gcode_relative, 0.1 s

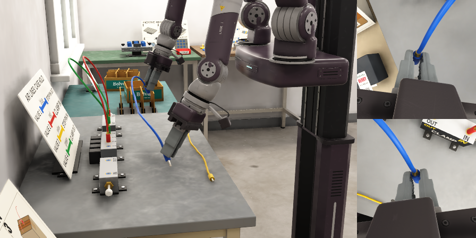R 448 -197 184, 40 10 -91, 51 -85 13, 13. L 450 385 142, 49 1 -87, -52 -79 -31, 12. Base. Camera 581 1440 532, -14 -95 -28, -99 15 -1

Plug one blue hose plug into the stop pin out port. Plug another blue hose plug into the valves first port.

T1 G91 G1 X8.6 Y13.4 Z2.7 A2.0 B-2.4 C-0.7 S0.0
T2 G91 G1 X8.7 Y-10.2 Z2.2 A-3.0 B-2.2 C1.2 S0.0
